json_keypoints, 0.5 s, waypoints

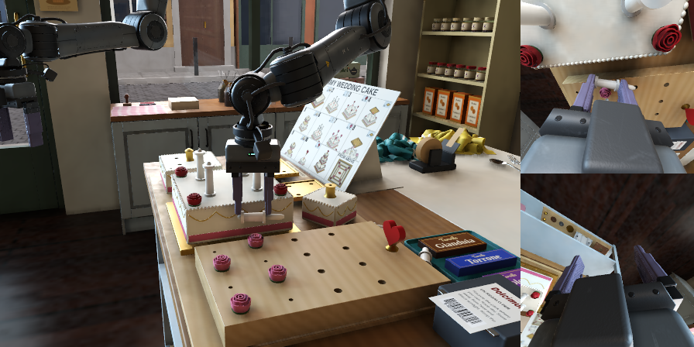R 508 -333 946, 0 0 -100, 0 -100 0, 94. L 438 224 866, 0 0 -100, -48 88 0, 44. Base. Camera 1091 589 1182, -84 -45 -32, -47 88 0
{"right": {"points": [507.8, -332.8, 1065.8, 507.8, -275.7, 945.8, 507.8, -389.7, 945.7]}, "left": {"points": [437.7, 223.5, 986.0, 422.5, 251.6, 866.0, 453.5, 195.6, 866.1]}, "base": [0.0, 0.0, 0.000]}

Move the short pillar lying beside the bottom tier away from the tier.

{"right": {"points": [507.9, -332.2, 1065.7, 507.9, -275.2, 945.8, 507.9, -389.2, 945.7]}, "left": {"points": [441.3, 255.2, 998.7, 421.0, 273.6, 878.8, 461.4, 237.8, 878.6]}}
